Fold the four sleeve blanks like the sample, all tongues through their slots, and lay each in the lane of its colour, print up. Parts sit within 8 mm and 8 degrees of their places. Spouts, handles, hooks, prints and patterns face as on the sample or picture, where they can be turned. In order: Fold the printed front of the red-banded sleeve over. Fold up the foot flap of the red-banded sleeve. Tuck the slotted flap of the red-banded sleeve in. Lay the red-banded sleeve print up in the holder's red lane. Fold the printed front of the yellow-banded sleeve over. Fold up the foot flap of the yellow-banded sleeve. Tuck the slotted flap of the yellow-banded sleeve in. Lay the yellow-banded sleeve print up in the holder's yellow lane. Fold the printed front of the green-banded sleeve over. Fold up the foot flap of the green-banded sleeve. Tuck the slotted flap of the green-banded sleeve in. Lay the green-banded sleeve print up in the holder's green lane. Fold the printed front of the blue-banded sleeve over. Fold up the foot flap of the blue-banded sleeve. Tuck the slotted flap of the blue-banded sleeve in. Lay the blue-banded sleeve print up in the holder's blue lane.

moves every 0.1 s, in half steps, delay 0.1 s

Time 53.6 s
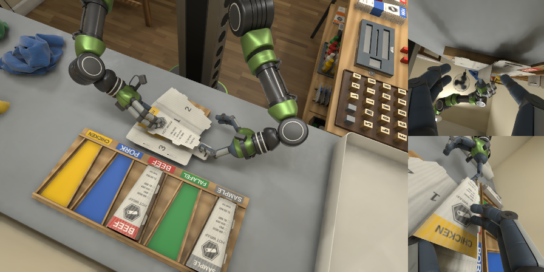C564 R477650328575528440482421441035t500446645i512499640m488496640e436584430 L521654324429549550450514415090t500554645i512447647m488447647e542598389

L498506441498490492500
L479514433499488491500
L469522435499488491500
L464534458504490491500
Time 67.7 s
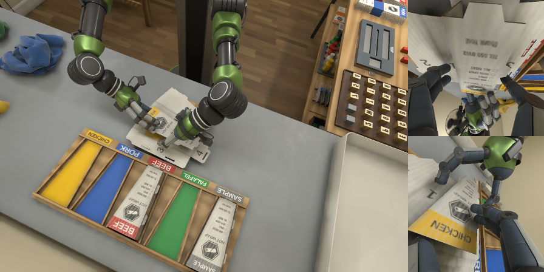C564 R476649327574528438481422441038t500445645i512499640m488502642e436584430 L489655326453583531445500417090t500554646i512447647m488446647e528605410

Rm500490494
hold
Rm500500498
Rm500507502
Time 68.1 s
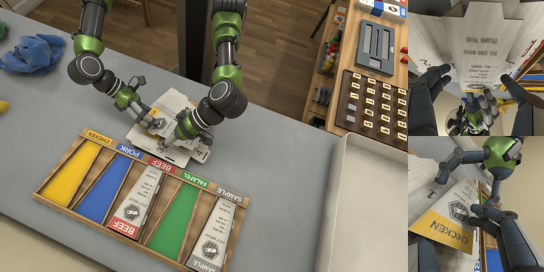C564 R476649327574528438481422441033t500445645i512499640m488492636e436584430 L489655326453583531445500417090t500554646i512447647m488446647e528605410

Rm500510504
Rm500512506
Rm500512506
Rm500508504
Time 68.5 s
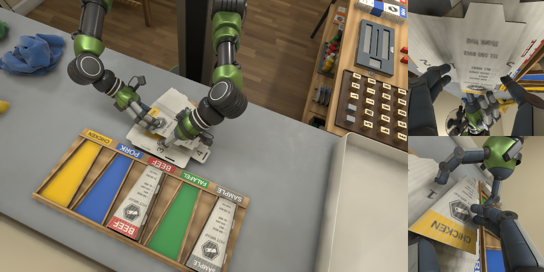C564 R476649327574528438481422441038t500445645i512499640m488502641e436584430 L489655326453583531445500417090t500554646i512447647m488446647e528605410

Rm500500501
Rm500494498
Rm500491497
Rm500489495
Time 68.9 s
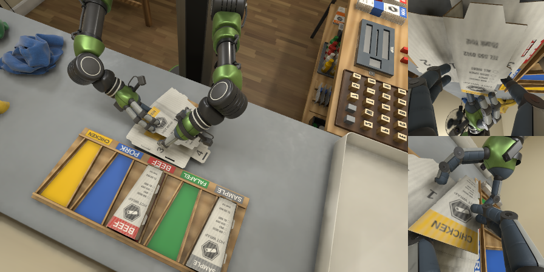C564 R476649327574528438481422441039t500445645i512499640m488504643e436584430 L489655326453583531445500417090t500554646i512447647m488446647e528605410

Rm500489494
Rm500489493
Rm500493495
Rm500498499
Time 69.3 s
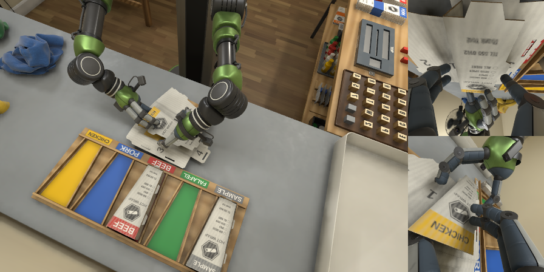C564 R476649327574528438481422441034t500445645i512499640m488493637e436584430 L489655326453583531445500417090t500554646i512447647m488446647e528605410

Rm500506504
Rm500512507
Rm500512506 L498500501
Rm500512506 L497500495500502500500
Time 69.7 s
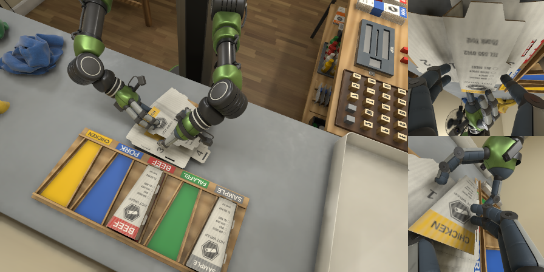C564 R476649327574528438481422441036t500445645i512499640m488499640e436584430 L489655326453583531445500417090t500554646i512447647m488446647e528605410

Rm500509504 L494498490
Rm500502501 L492498486
Rm500495497 L490498487
Rm500492496 L491498489
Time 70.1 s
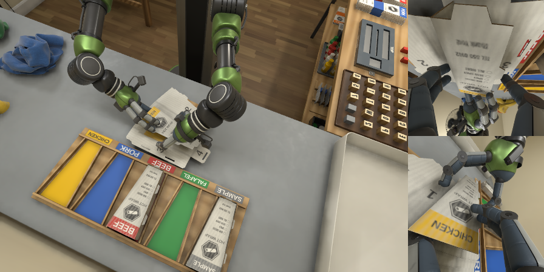C564 R476649327574528438481422441041t500445645i512499640m488507644e436584430 L488655324454583532444500417090t500554646i512447647m488446647e528605408

Rm500488493 L493498492
Rm500488493 L495498496
Rm500489493 L496498498
Rm500492496
